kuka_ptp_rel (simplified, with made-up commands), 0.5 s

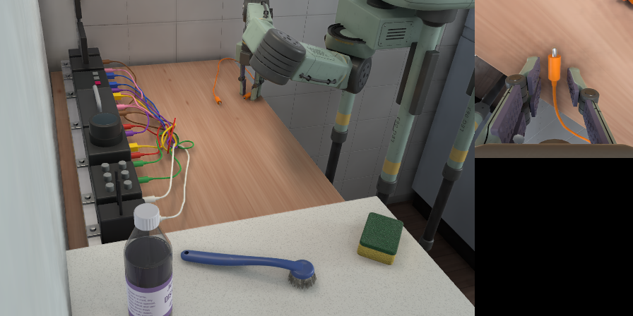R joints -36 110 72 143 -116 -85 -150, 427 -179 20, -1 0 -100, 65 -76 -1, 31. Torso joints 575. Base. Camera 967 1104 714, -31 -77 -56, -94 33 7

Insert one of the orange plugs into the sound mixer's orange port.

PTP_REL {A1 0.06, A2 0.05, A3 -0.06, A4 -0.11, A5 -0.12, A6 -0.09, A7 0.04}
GRIP(0.4)
